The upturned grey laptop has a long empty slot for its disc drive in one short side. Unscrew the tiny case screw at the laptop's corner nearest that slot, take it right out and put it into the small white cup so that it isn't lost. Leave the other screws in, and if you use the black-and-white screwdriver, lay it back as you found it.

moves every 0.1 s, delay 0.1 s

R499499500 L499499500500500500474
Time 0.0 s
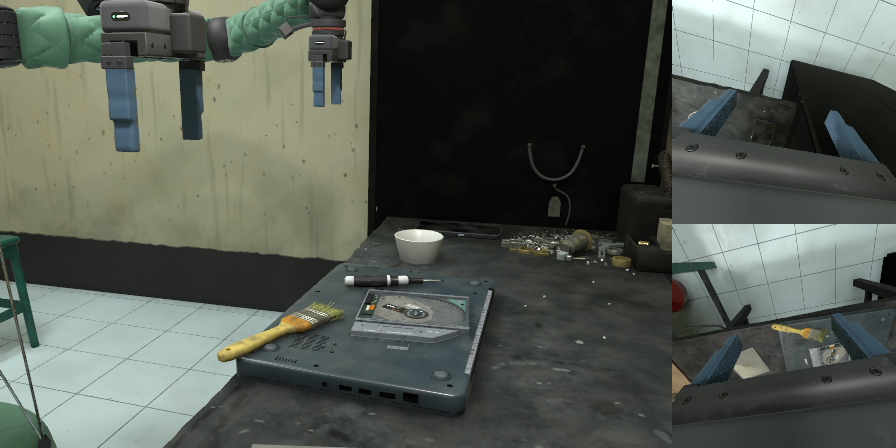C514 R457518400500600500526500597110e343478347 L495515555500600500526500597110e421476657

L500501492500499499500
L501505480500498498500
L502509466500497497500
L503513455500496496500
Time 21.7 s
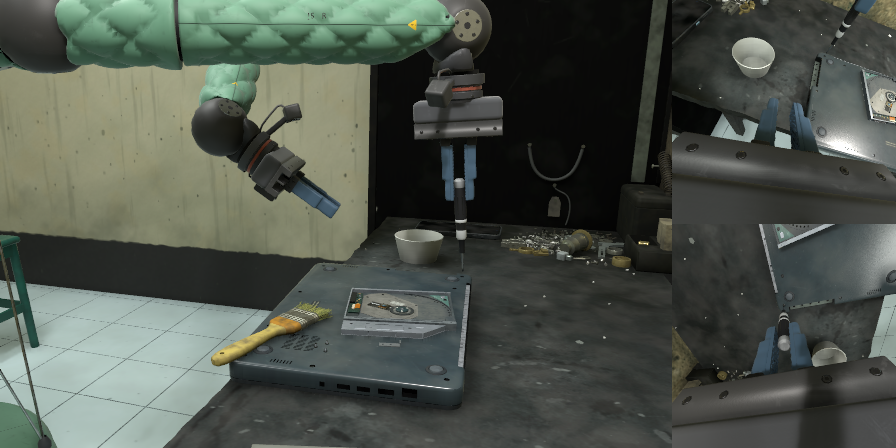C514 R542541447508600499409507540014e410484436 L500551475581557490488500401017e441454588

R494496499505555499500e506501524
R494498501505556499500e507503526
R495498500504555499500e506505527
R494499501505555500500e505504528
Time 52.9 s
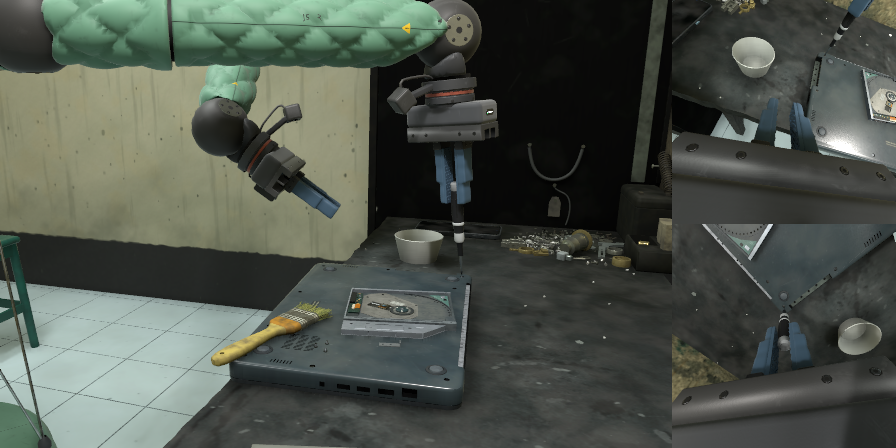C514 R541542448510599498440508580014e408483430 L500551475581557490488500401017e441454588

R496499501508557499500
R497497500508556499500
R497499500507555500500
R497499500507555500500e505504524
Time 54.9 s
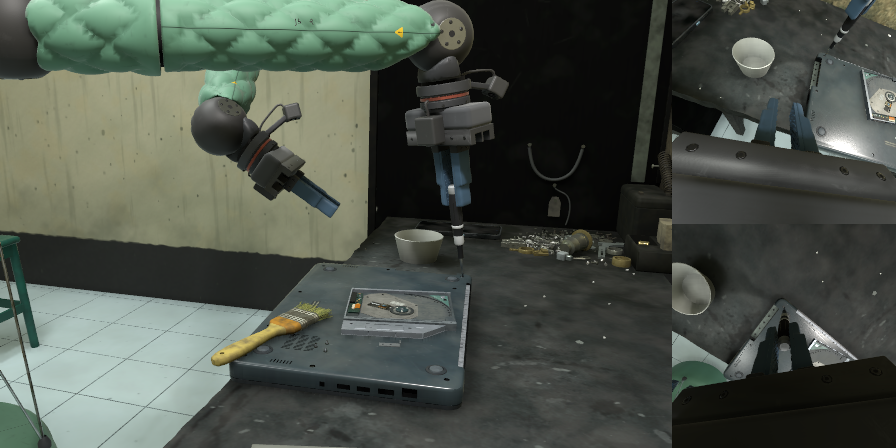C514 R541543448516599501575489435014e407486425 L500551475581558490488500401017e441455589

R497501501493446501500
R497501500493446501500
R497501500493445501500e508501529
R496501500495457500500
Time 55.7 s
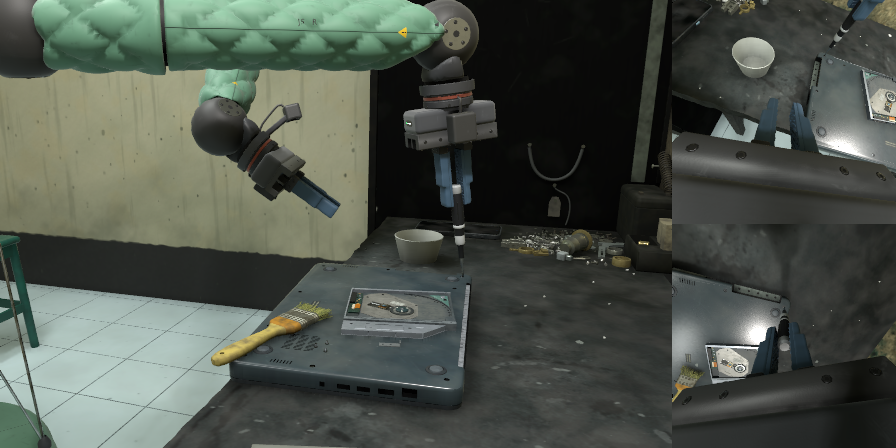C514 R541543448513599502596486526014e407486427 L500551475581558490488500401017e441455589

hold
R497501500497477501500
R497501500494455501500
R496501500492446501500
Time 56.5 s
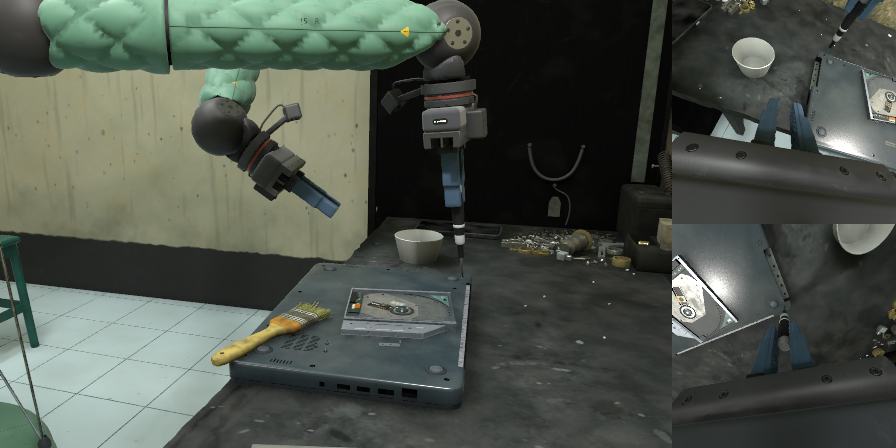C514 R541543448511599500518498598014e408484430 L500551475581558490488500401017e441455589

R497501499492443501500
R497502499492442500500
R497502499492442500500
R497502499491441500500e506504519
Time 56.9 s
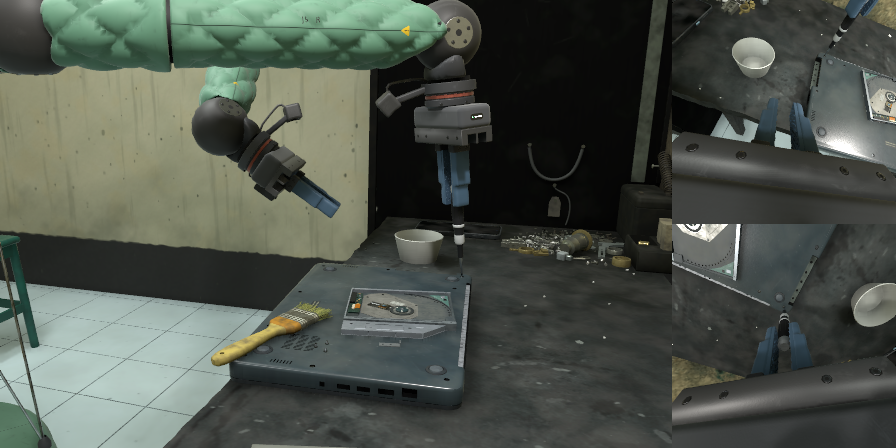C514 R541543448511599498441508580014e408485430 L500551475581558490488500401017e441455589

R498502500491441500500
R498502499492441500500
R498502499492443500500
R498502499492442500500e505505514
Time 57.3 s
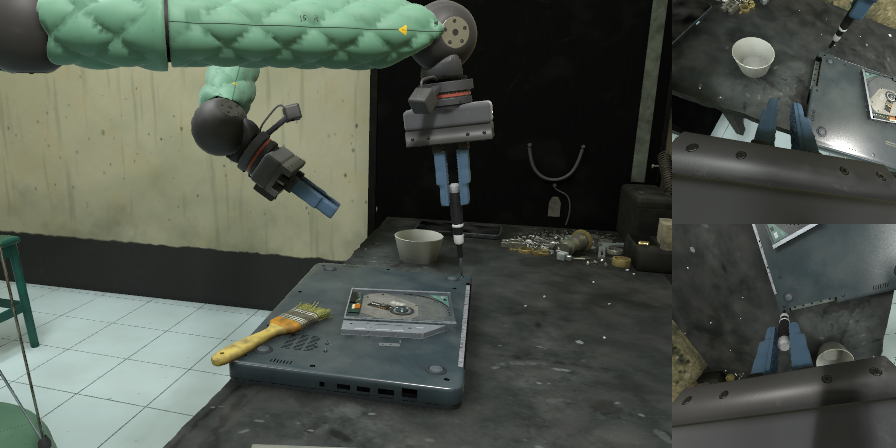C514 R541543448513599497401514509014e407485428 L500551475581558490488500401017e441455588

R499502500492441500500
R499502500492441500500
R498502501492443500500
R498502500492443500500e505506514
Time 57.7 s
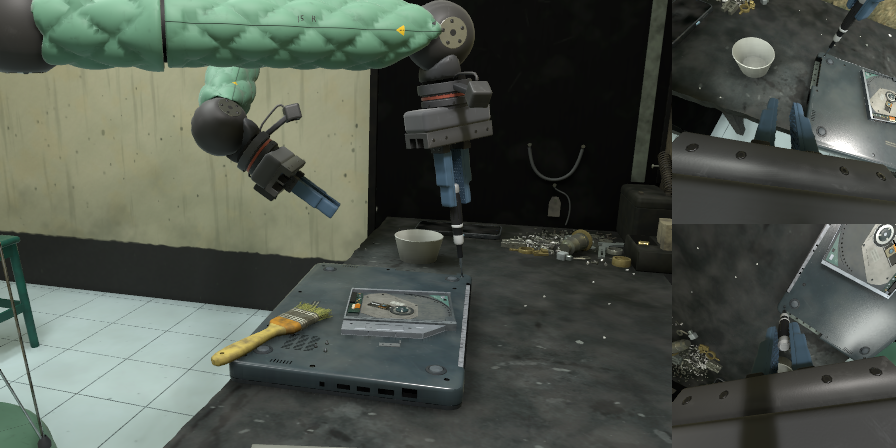C514 R541543448516599497429509431014e407485426 L500551475581558490488500401017e442454588

R498502500492445500500
R499502500492444500500
R499500500494456500500
R498498500497476500500
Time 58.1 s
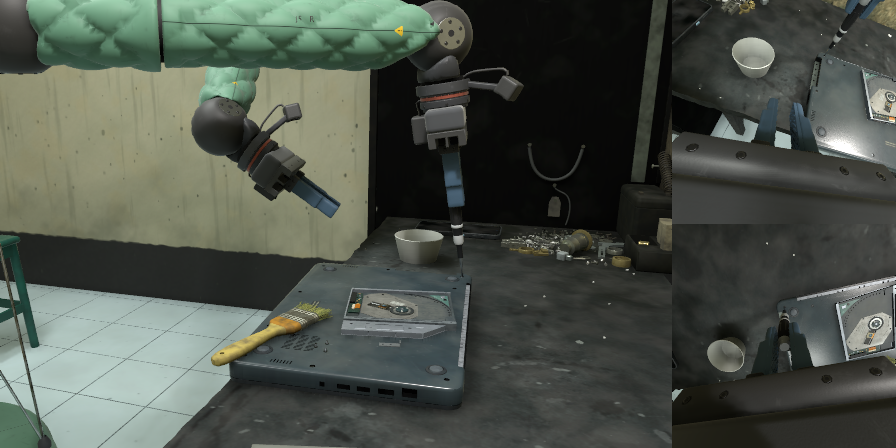C514 R541543448516599499494500400014e407485425 L500551475581558490488500401017e441455589

R498496500
hold
R497495500501512500500e505500520
R497496500504533500500e506501522
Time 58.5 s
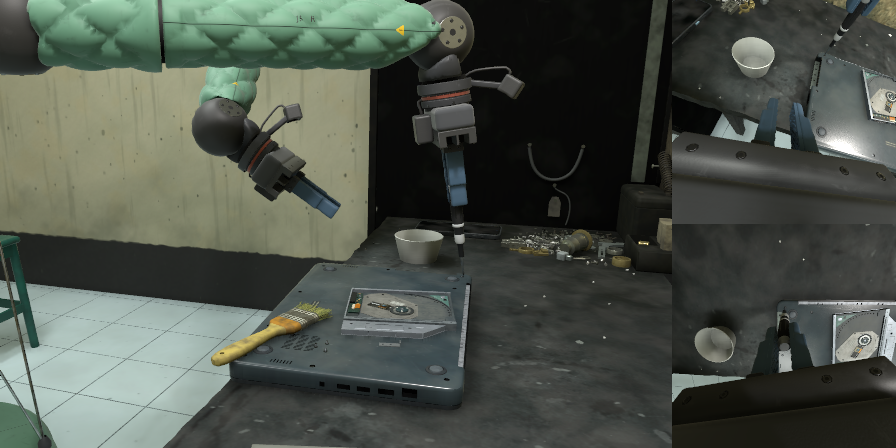C514 R541542448516599499493500400014e406484424 L500551474581558490488500401017e441455589

R497496499507548499500e507504523 Le501508495
R498497499508555499500e507506524
R497498499508556499500
R496501501507557500500
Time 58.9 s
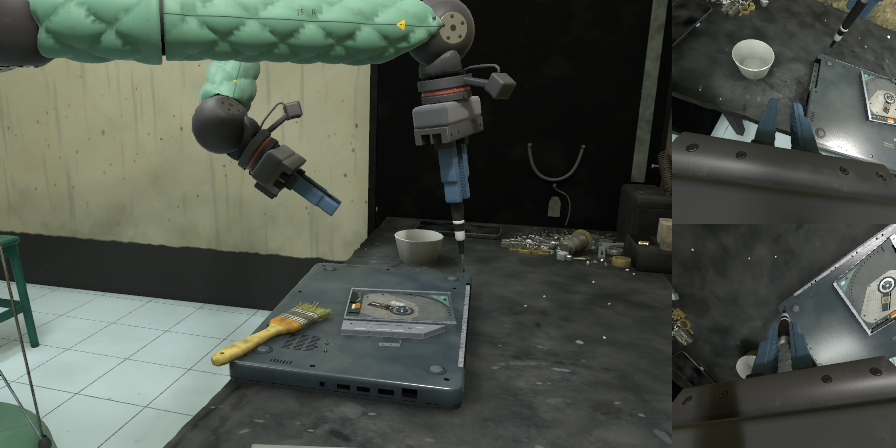C514 R541542448516599497427510432014e407483425 L500551475581558490488500401017e441454589

R497498500508557500500
R497497501508558499500
R496498500508559499500e508504526
R496499501508559499500e510503529
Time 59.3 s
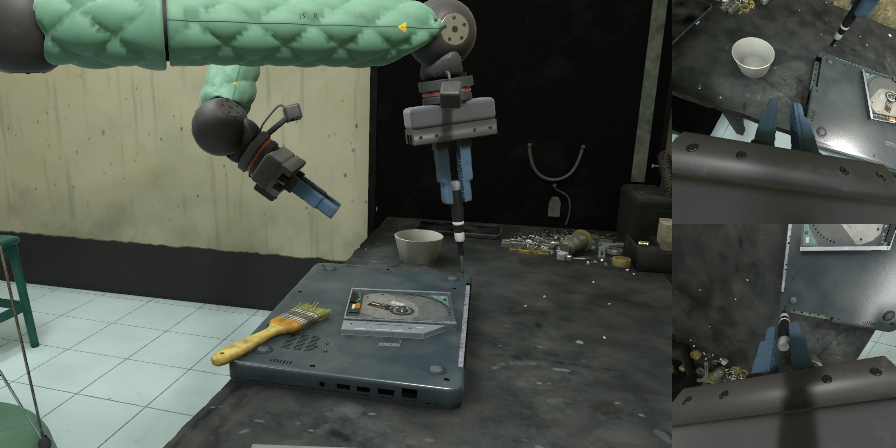C514 R541542448513599497401514509014e407484427 L500551475581558490488500401017e441455589

R497497500508558499500e510504530
R496499500508557500500
R497499500508558500500
R497498500508559499500
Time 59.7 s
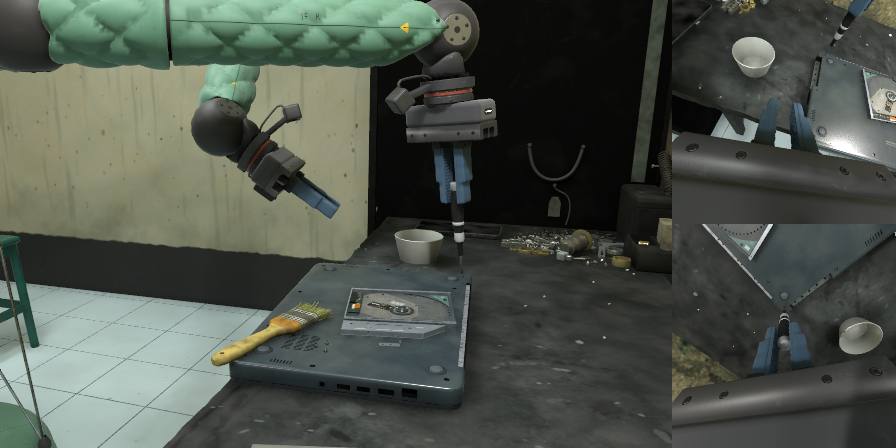C514 R541542448511599498442508581014e408484430 L500551475581558490488500401017e441454589

R496498501508558499500e506503523
R496498500508558499500
R497496500508556499500
R497498500508555499500
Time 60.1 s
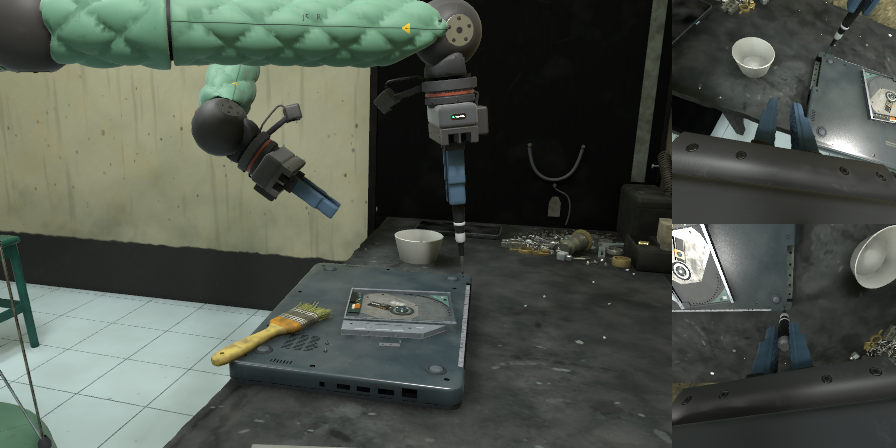C514 R541542448511599500521498598014e408484430 L500551475581558490488500401017e441455589

R497499500508555499500
R497498500508555499500e506504519
R497498500508555500500 Le501507495
R497497501508555499500e506502517
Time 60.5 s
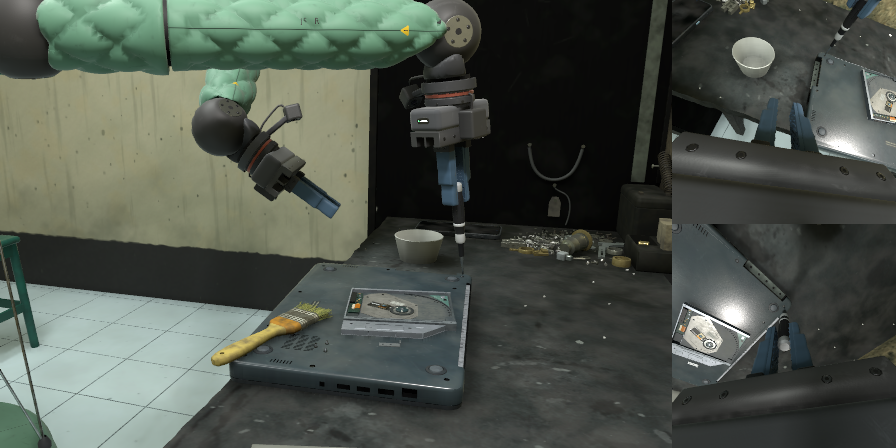C514 R541541448512599502585489552014e407485428 L500551475581557490488500401017e441454588

R497500501507554499500 Le501511497
R498495499507556499500e506499516
R498501501508556500500
R499495500508555499500
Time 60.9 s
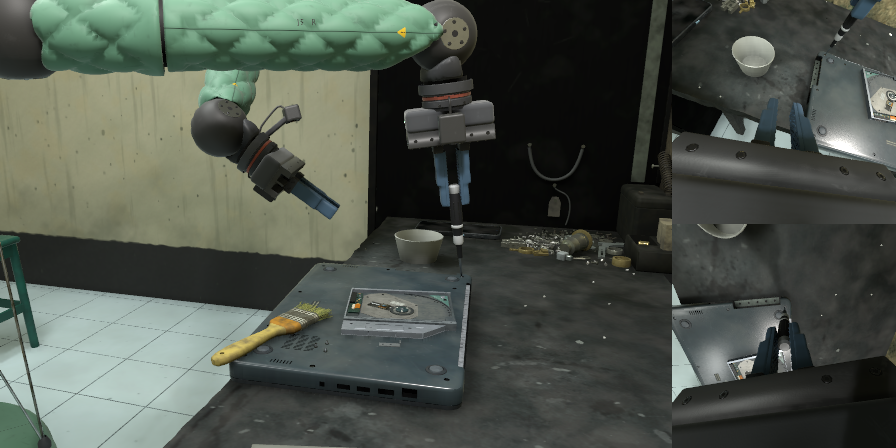C514 R541542448514599502596487474014e407485426 L500551475581558490488500401017e441455589

R497499500508555499500
R498498499507555499500
R498498500506545499500e507502519
R497502500503524500500
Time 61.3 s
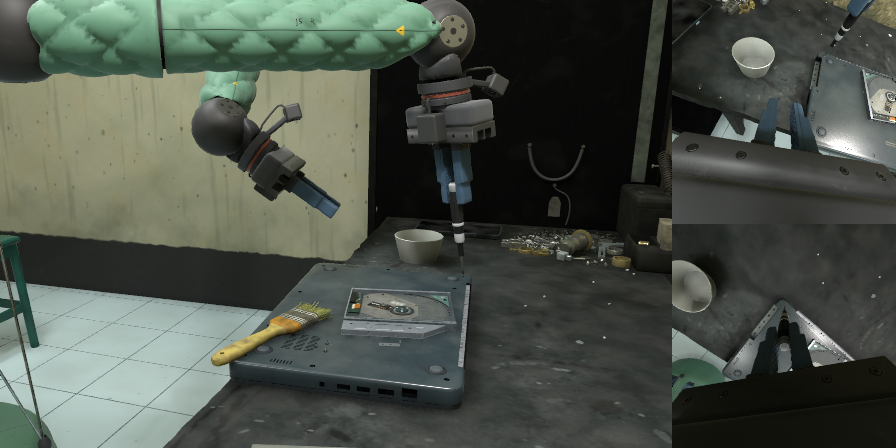C514 R541543448516599500548492413014e406486425 L500551475581558490488500401017e441455589

R497503499500497500500
R497502500496470500500
R497502501494452500500
R497502500493445501500
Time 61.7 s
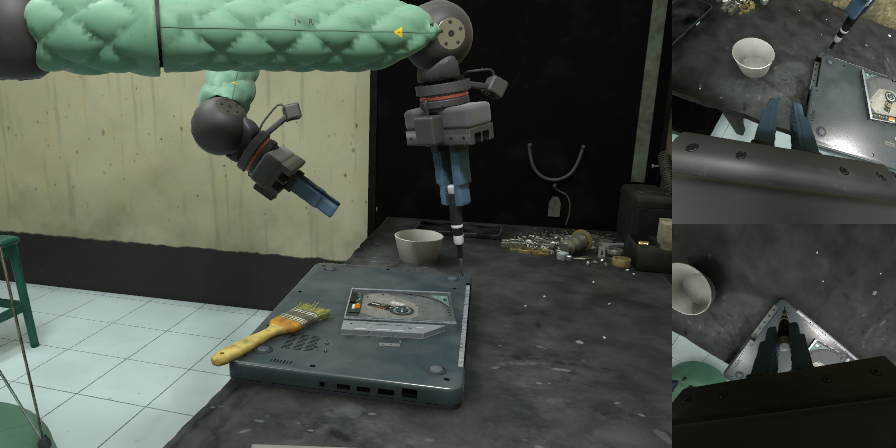C514 R541543448516599501575488435014e406486424 L500551475581558490488500401017e441455589

R497502501492445501500e508504526
R496502501493447501500
R496502500493445501500
R496502500493445501500
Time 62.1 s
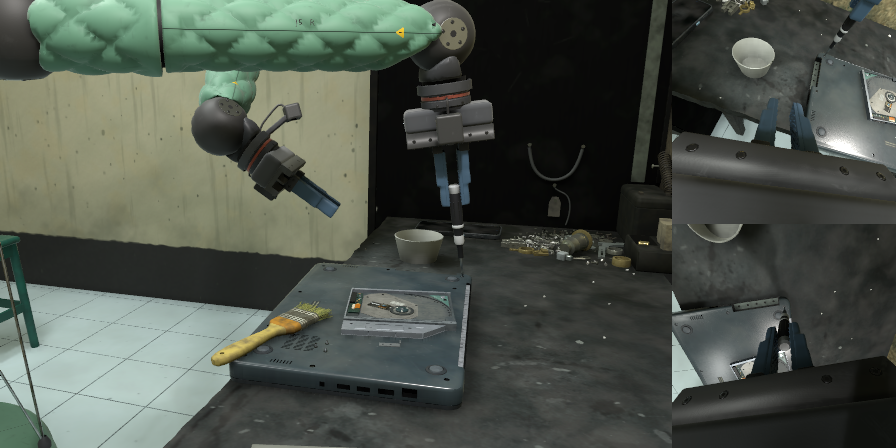C514 R541543448514599502599486509014e407486426 L500551475581558490488500401017e441455589

R497502500492445501500e509502530
R497502500492443501500
R497502500492443501500
R496501500492444501500
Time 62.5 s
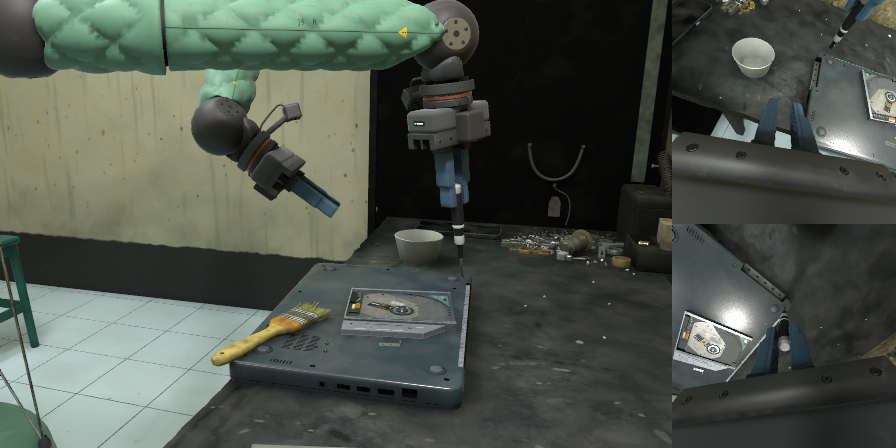C514 R541543448512599501562491578014e407486428 L500551475581558490488500401017e441455588

R496502500492444501500
R497502500492443501500e508500528
R497502500492444501500
R497502499492444501500
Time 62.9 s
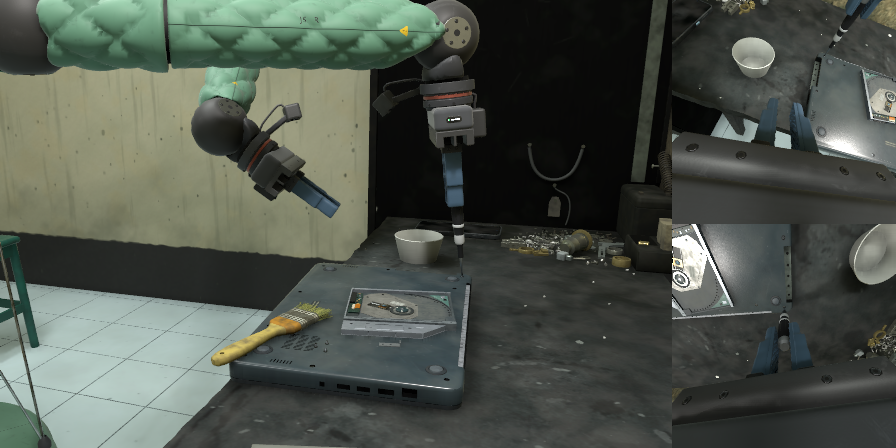C514 R541543448511599499487502599014e408484429 L500551475581558490488500401017e441455589

R497502499492441501500
R497502499492441501500
R497502500492442501500
R497502500492441501500e504504518
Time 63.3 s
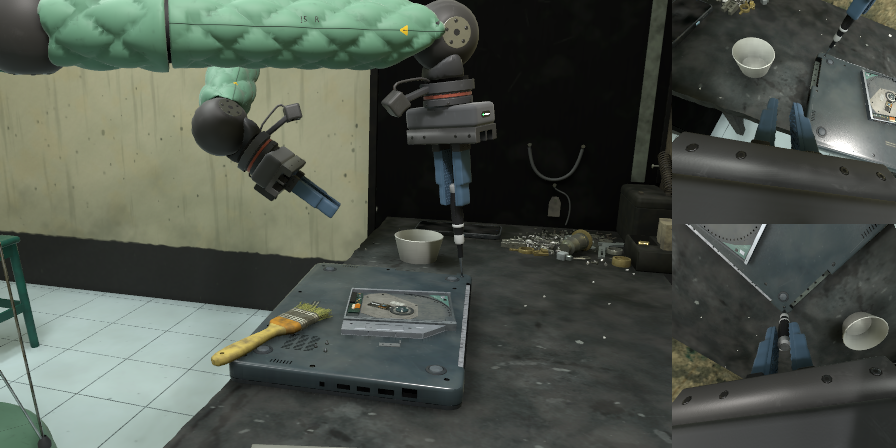C514 R541543448512599497418512556014e408485429 L500551475581558490488500401017e441455589

R498502500492440501500
R498502500494453501500
R497502500496476500500
R497502500499493500500
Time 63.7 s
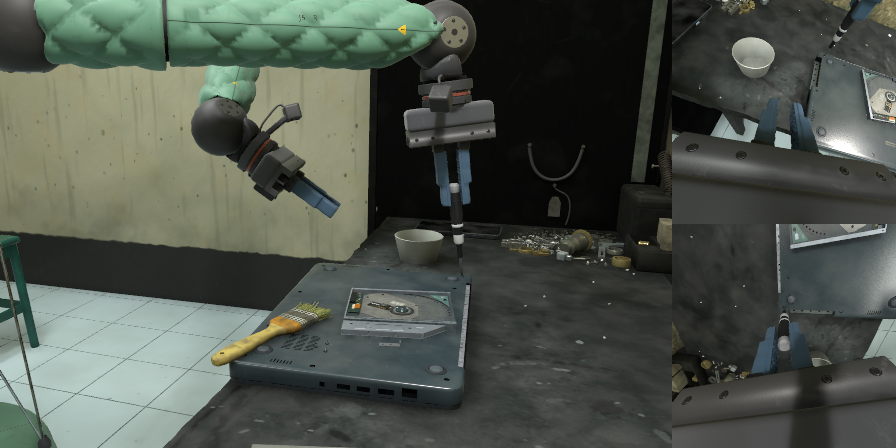C514 R541543448514599496401514496014e407484427 L500551475581558490488500401017e441455589

hold
hold
hold
R498502500497479500500
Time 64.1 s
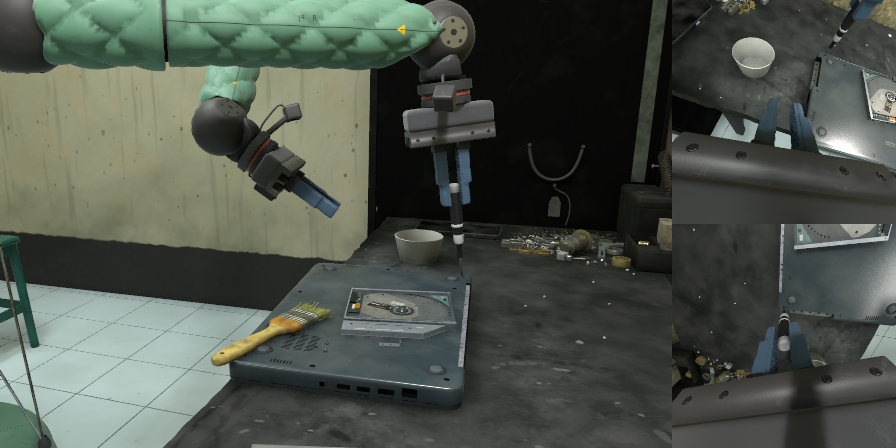C514 R541543447514599496401514495014e407484427 L500551475581558490488500401017e441455589

R498502500494458500500e506504516
R498502500493449500500
R498502500493447500500
R498502500492446500500
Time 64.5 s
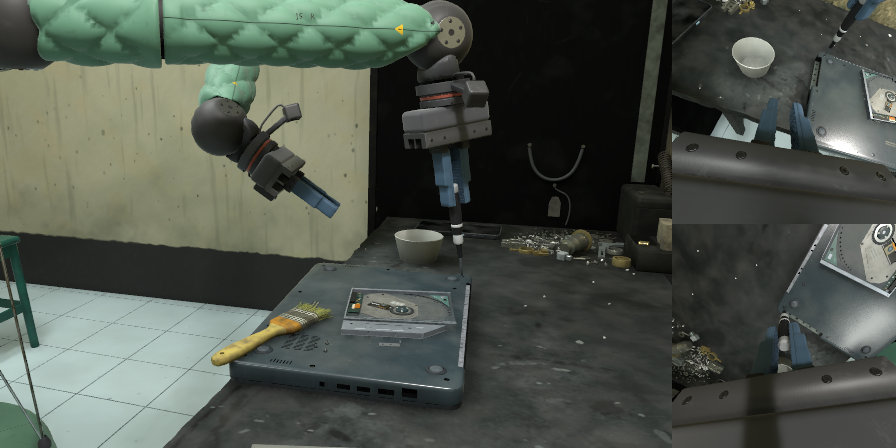C514 R541543448516599497426510434014e407484425 L500551475581558490488500401017e441455589

R498502500492446500500
R498502500492447501500e505507518
R498501501493451501500
R498500501495467500500
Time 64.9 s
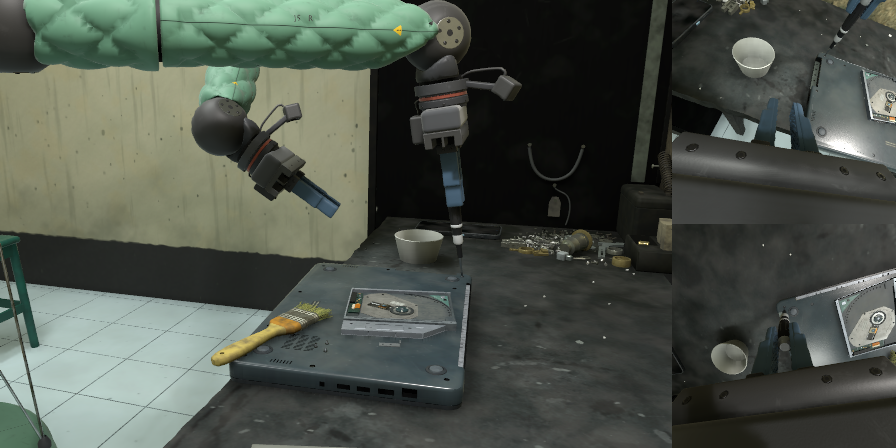C514 R541543448517599499490500400014e406484424 L500551475581558490488500401017e441455589

R498497500
R498496500
R498496501501503500500
R497496501503522500500e506502521
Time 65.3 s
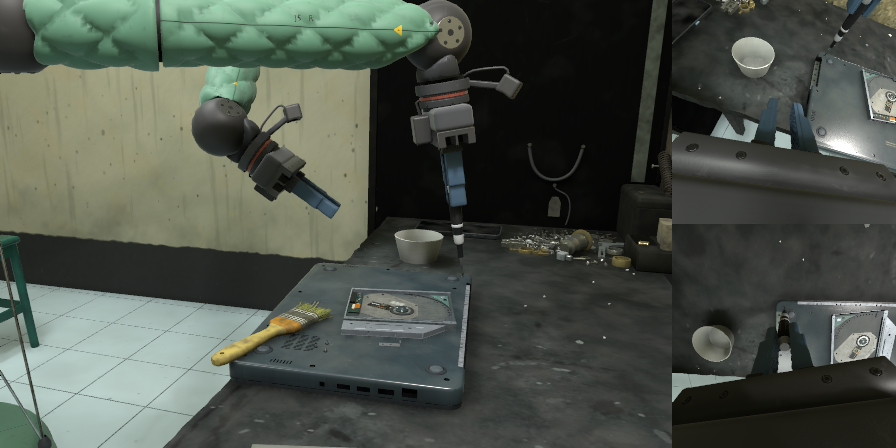C514 R541542448517599499500499400014e406484423 L500551475581558490488500401017e441455589

R497497500506542500500e507501523
R497497500507552499500
R498497499508555499500
R498497499508556499500
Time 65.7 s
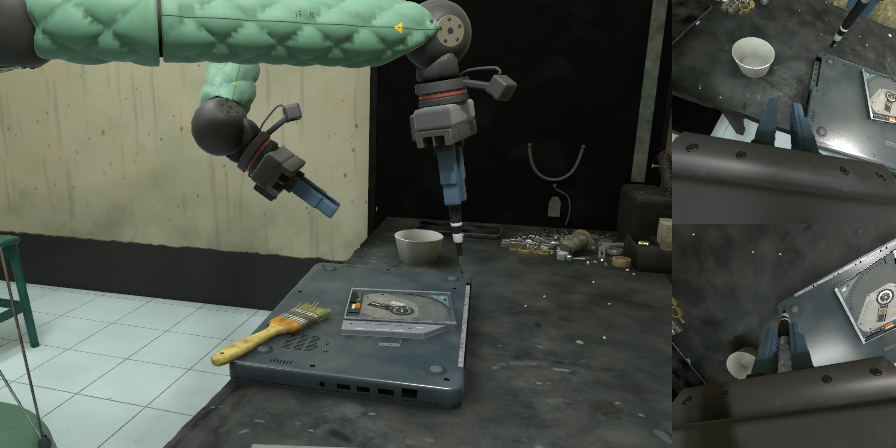C514 R541542448516599497437508423014e406483424 L500551475581558490488500401017e441455589

R497499500508558500500
R496498500508558500500e509503528
R496498500508558500500
R497497500508557499500
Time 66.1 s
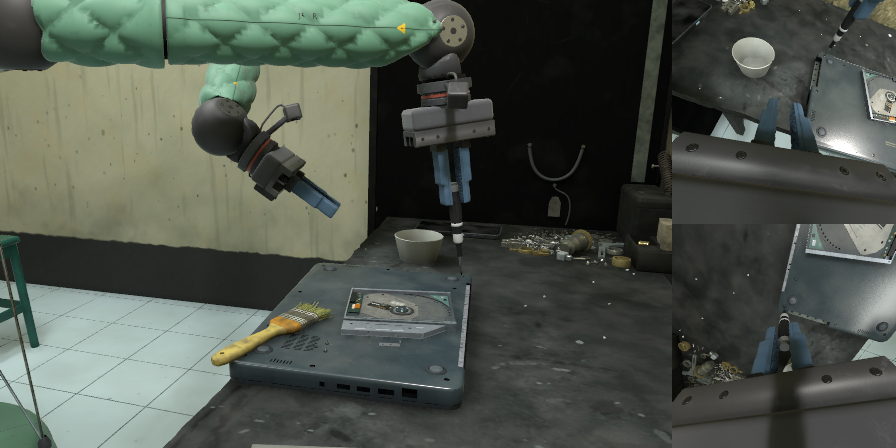C514 R541542447514599496401514496014e407483426 L500551475581558490488500401017e441455589

R497499501508558499500
R497499500508558500500
R497498500508558500500e507505530
R496499500508557499500
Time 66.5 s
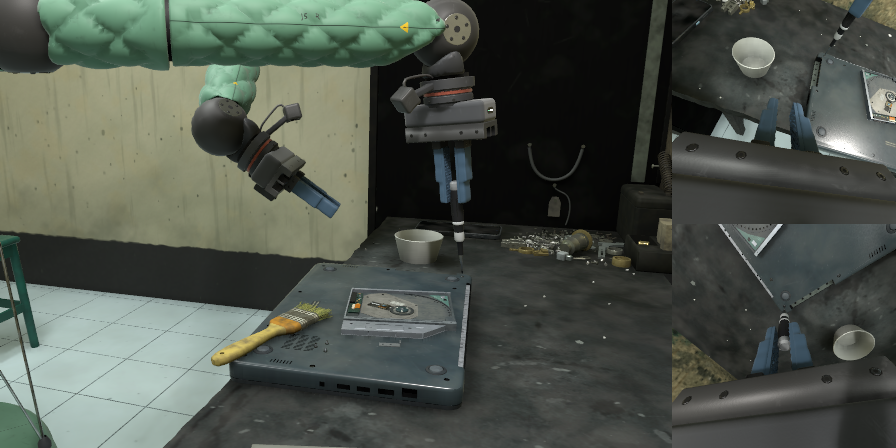C514 R541542448511599498432509573014e408484429 L500551475581558490488500401017e441455589

R496497499508557499500
R496497500509559499500
R497498501508558500500e506504526
R497499500508557500500 Le502507494
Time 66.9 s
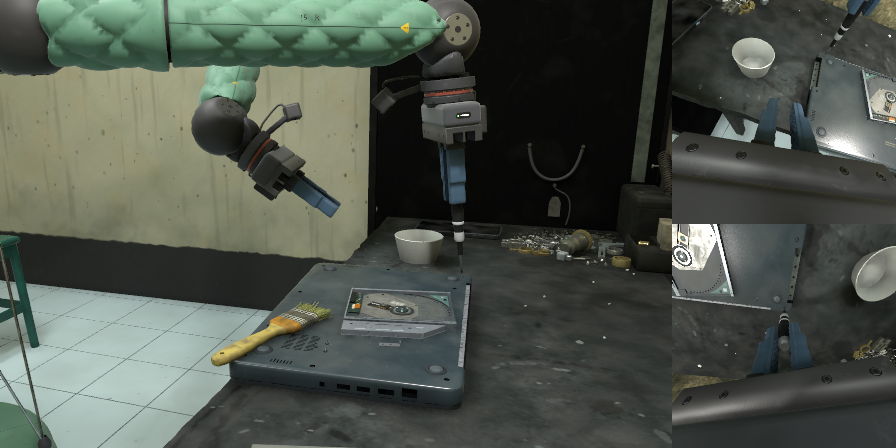C514 R540542448511599500508499600014e408484429 L500551475581558490488500401017e441455589

R498496501508555499500
R497497500508556499500
R497501500508554499500
R498498500508555499500
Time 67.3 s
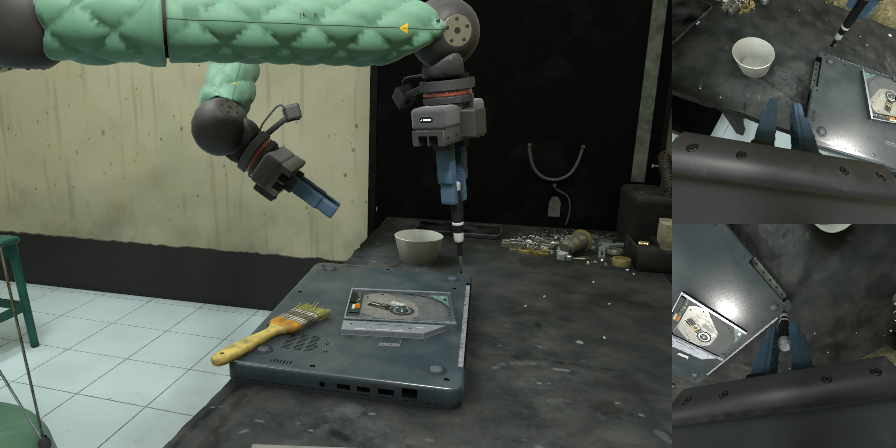C514 R541542448512599502577489563014e407484427 L500551475581558490488500401017e441455589

R498498500508556499500
R498498501508556500500
R498498500508556500500
R498498500508556499500
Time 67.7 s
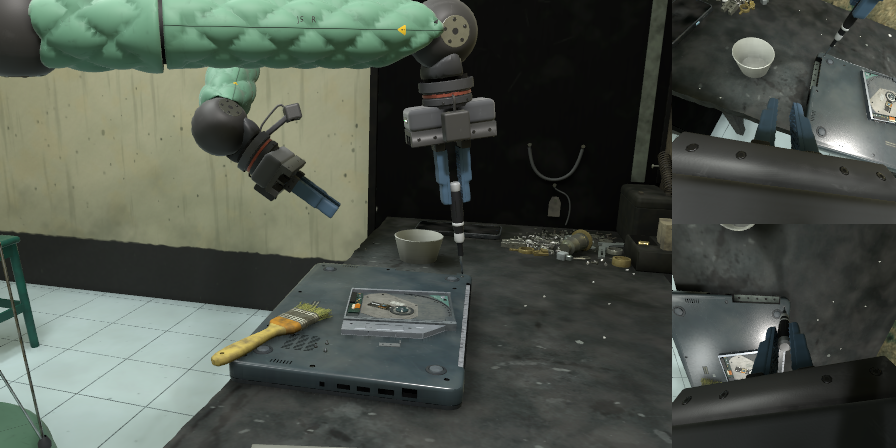C514 R541542448514599503598486487014e407486425 L500551475581558490488500401017e441455589

R498498499508555499500e504504514
R498498499508555499500
R498497500507552499500
R497501500505536500500
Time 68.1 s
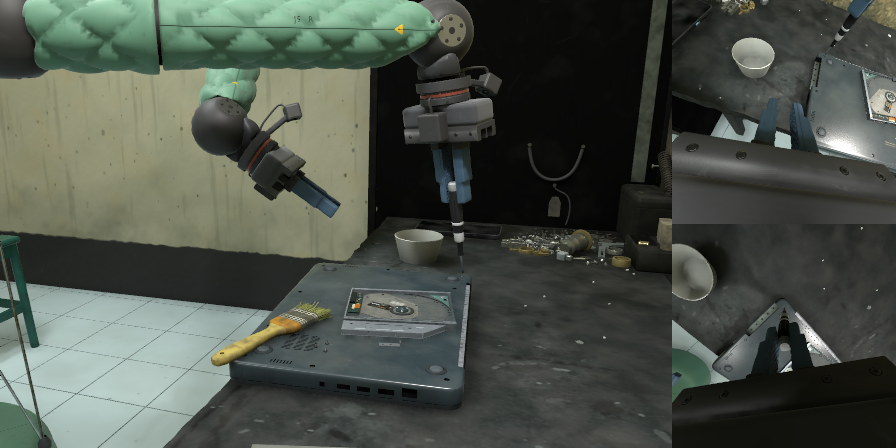C514 R541542448517599501559491420014e406486423 L500551475581558490488500401017e441455589

R498503501502512500500
R498503501498483500500
R498502501494460500500e506502522
R498502501493450500500
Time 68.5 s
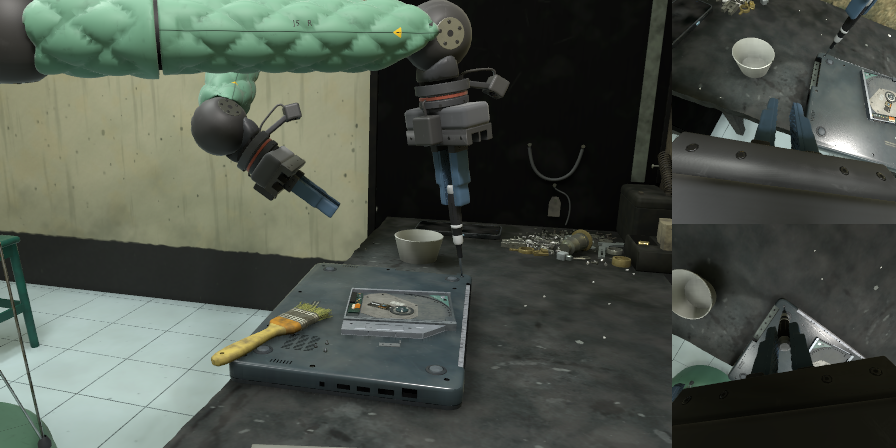C514 R541543448517599501570489429014e406486423 L500551475581558490488500401017e441455589

R498501500493447501500
R497501500492445501500
R497502500492445500500
R496502500494450500500
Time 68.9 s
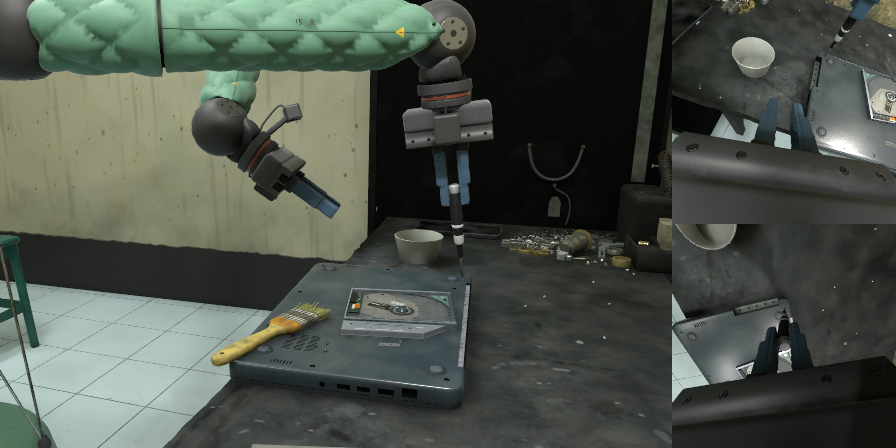C514 R541543448515599502599485499014e406486425 L500551475581558490488500401017e441455589

R497501500496467501500e507502526
hold
hold
R497501500500499500500
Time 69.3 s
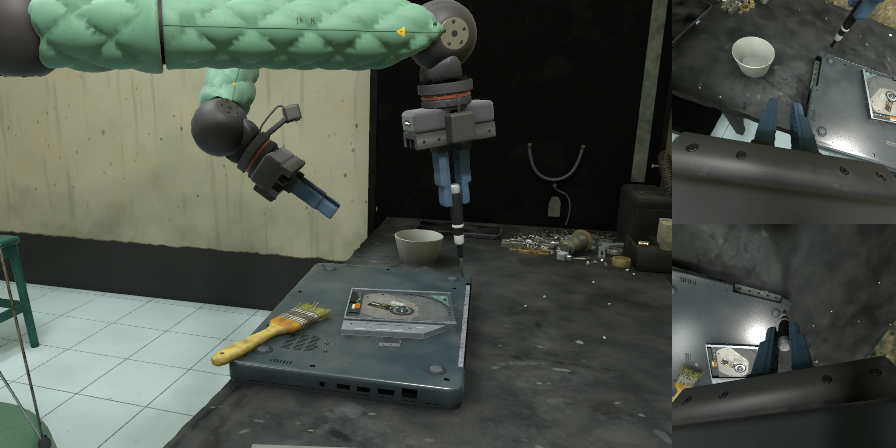C514 R541543448513599503595486527014e407485426 L500551475581558490488500401017e441456589

R497501500
hold
R497501500500496500500
R497501500497477501500
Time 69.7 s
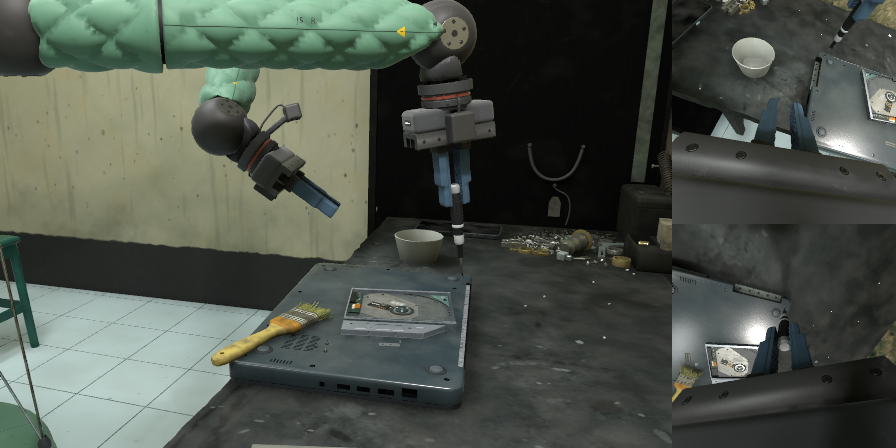C514 R541543448514599502595486529014e407485425 L500551475581558490488500401017e441456589

R497501499494457501500
R497501500493447501500
R496502500492444501500
R496501500492445501500e507501528
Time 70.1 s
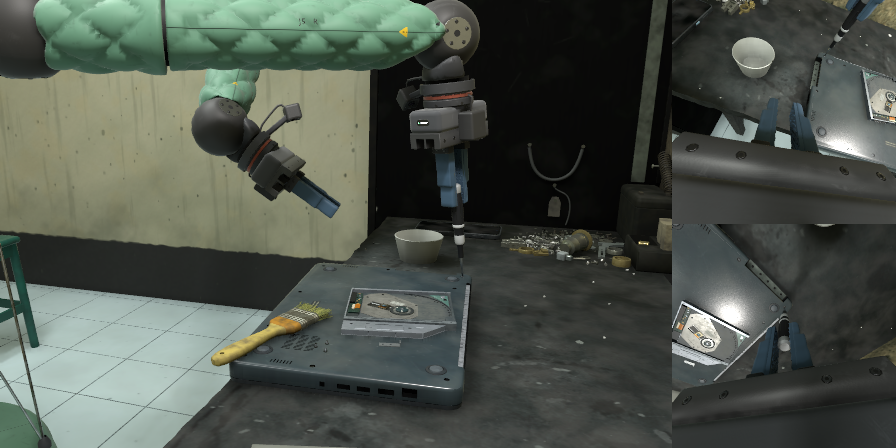C514 R541543448512599501555493583014e408486428 L500551475581558490488500401017e441456589

R496501499492443501500
R497501499492443501500
R497501499491443501500
R497501499491441501500
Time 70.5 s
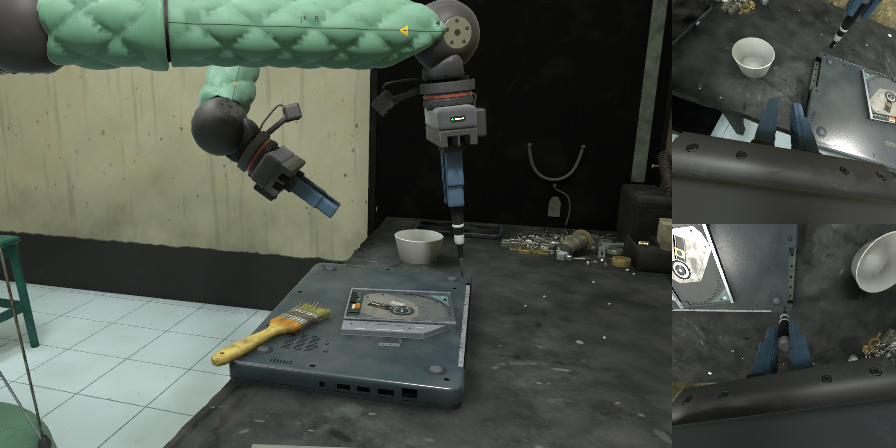C514 R540543448511599498478504597014e408485429 L500551475581558490488500401017e441456589

R498501499492441501500e505505522
R498501499492442501500
R498501499491441501500
R498501499492442501500e504505516
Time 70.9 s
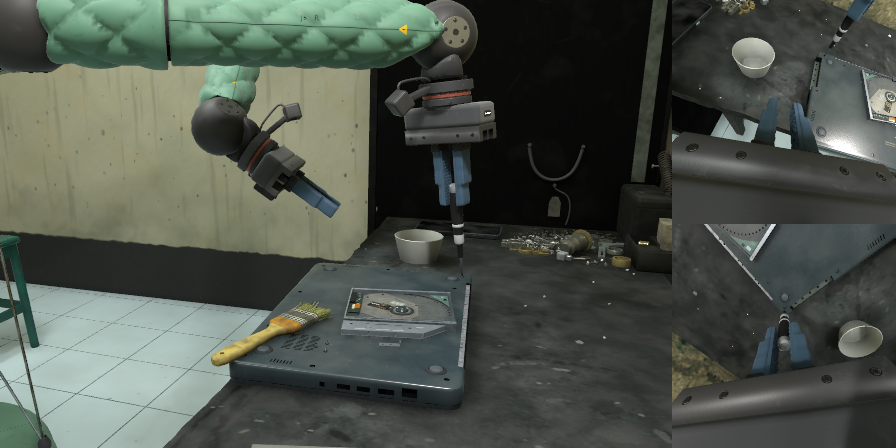C514 R541543447513599496408514537014e408484428 L500551475581558490488500401017e441456589

R498501499492442501500
R498501500491442501500
R498501500491442501500
R498501500491441501500e504508513
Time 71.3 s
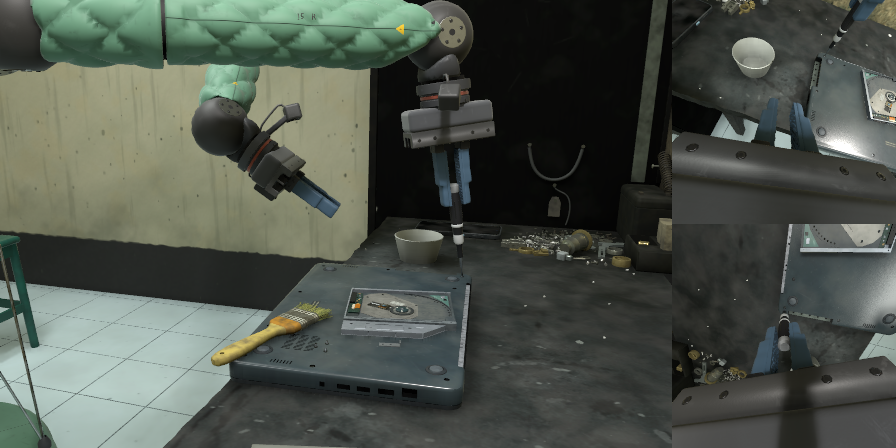C514 R541543448516599495407513465014e407484425 L500551475581558490488500401017e441456589

R498501500492443501500
R498501500492444501500e503506513
R498501500492445501500
R498502500492445501500
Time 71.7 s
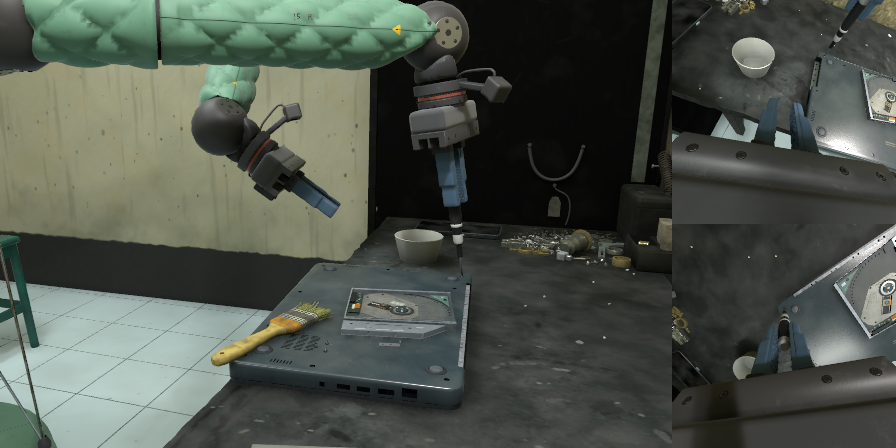C514 R541543448518598498462505407014e406484423 L500551475581558490488500401017e441455589

R498500500494457501500
R498498500497477501500
R498496499
R498495500
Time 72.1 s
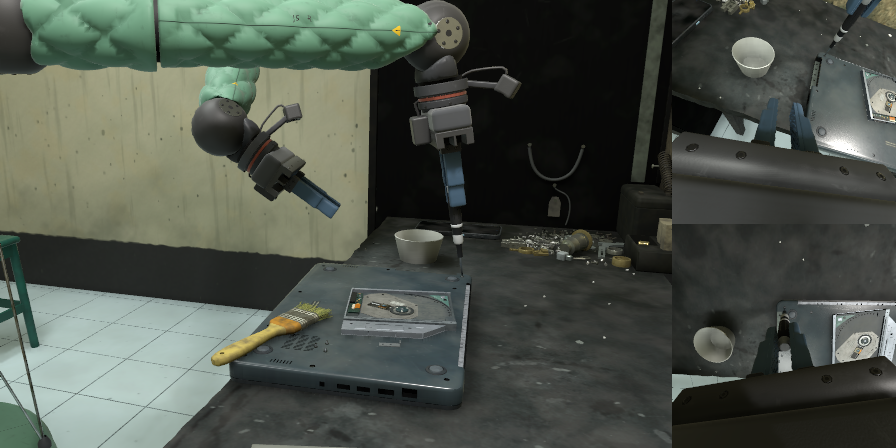C514 R541542448518598499501499400014e406485423 L500551475581558490488500401017e441456589

hold
hold
hold
hold
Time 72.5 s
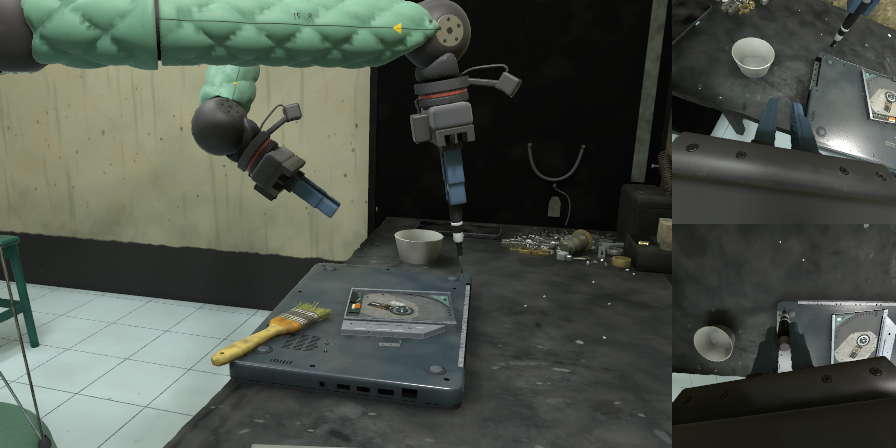C514 R541542448518598499501499400014e406484423 L500551475581558490488500401017e441455589

hold
R496491498e504499514
R494484495
R491478491500503499500
R486479487501508500500
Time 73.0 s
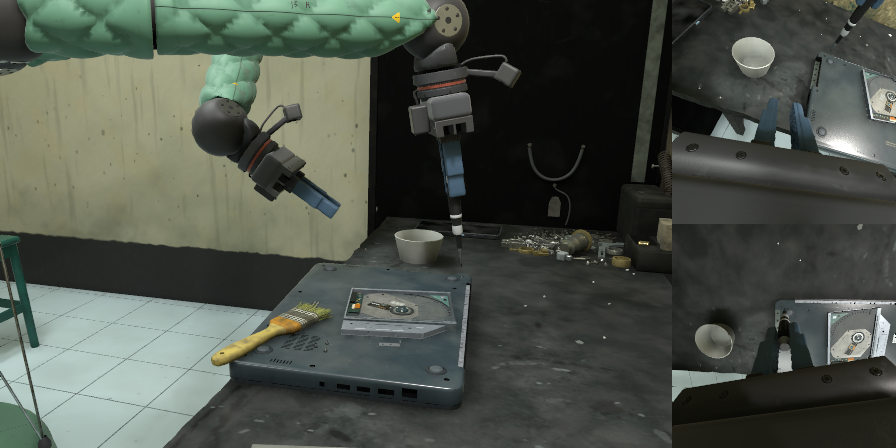C514 R540537446518598499499499400014e404481419 L500551475581558490488500401017e441456589

R479482479502518502500
R472487472503526503500
R469492469503530503500e487500475
R468492469503531503500e486500475 L500499498
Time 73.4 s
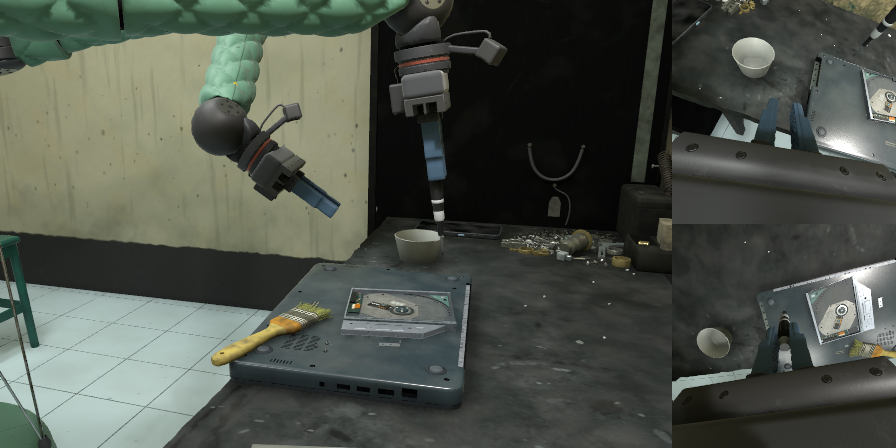C514 R530532435515599496466502406014e398478404 L500551475581558490488500401017e441456589

R468490470503531503500e488500478 L510500493
R468491469504532503500e485501477 L521502486500501500500
R468491469504532503500 L533504478
R468490469503532503500 L541504473500501500500
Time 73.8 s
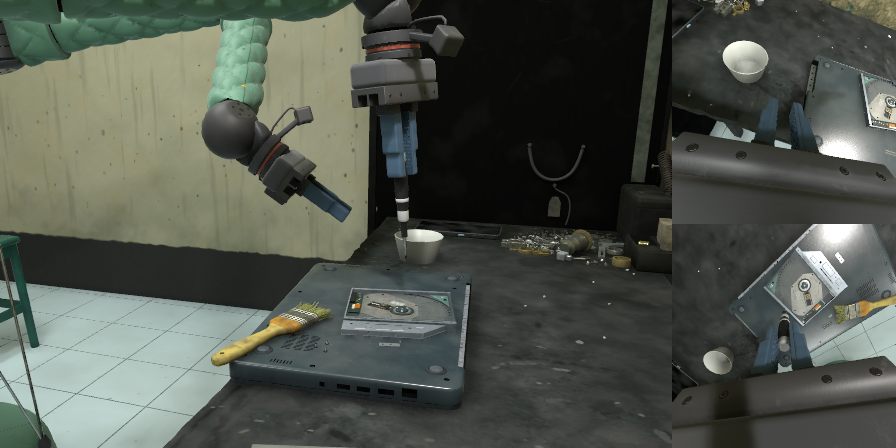C514 R517529422509599496428504430014e389475389 L508553469581558489487500401017e442458584

R468490470503532504500 L544505471500501500500
R468491471504531504500 L544504471500502500500e501525461
R468491471503531503500 L543504472e499525460
R469490471503531503500 L543505473499502499500e498528458
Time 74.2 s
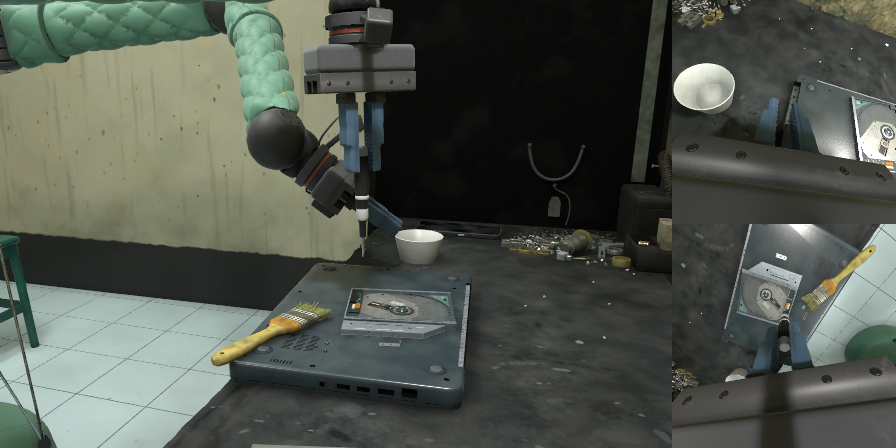C514 R503525407503600498403502475014e379475376 L530556456580558488485500401017e442465570

R474491477503526503500 L539505475e497531458
R480493482502520502500 L535507480e496533461
R488495491501512501500 L526508487e496531468
L516511495e496526477
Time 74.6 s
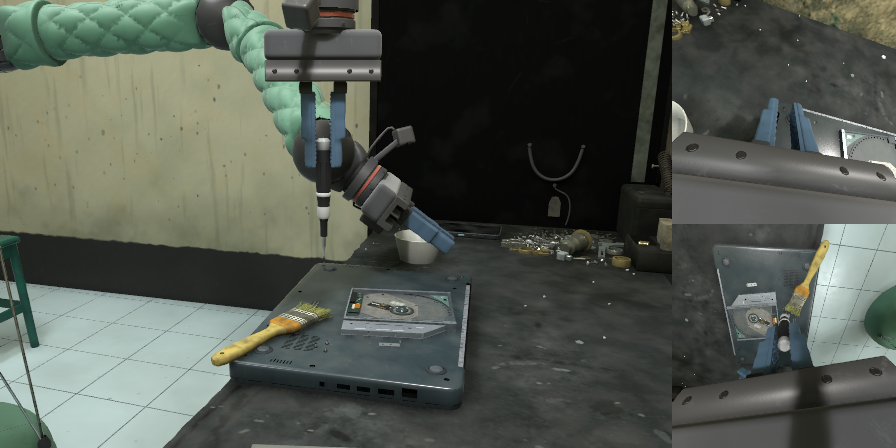C514 R496523400500600500400500500014e372474369 L543559448581558487484500401017e441474557

L509509500
L506507500
L503503501
L500500501
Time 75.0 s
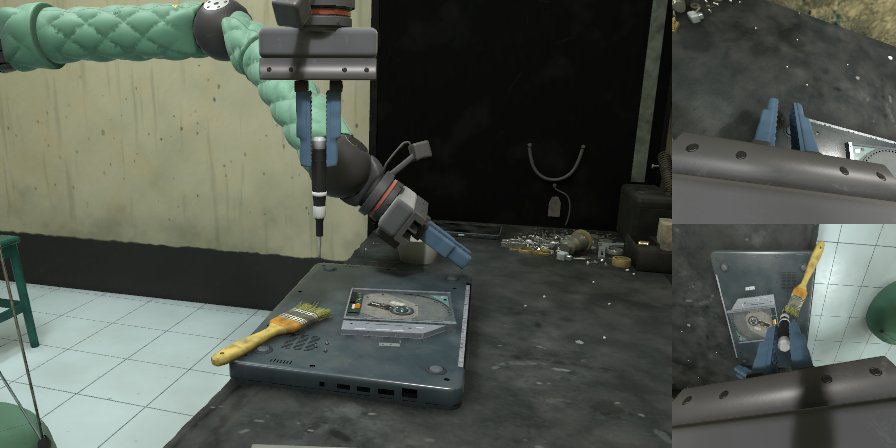C514 R496523400500600500400500500014e372474369 L546563448581558487484500401017e441477555

R499498501
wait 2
L499498501
R499499503 L499498502
R500498503
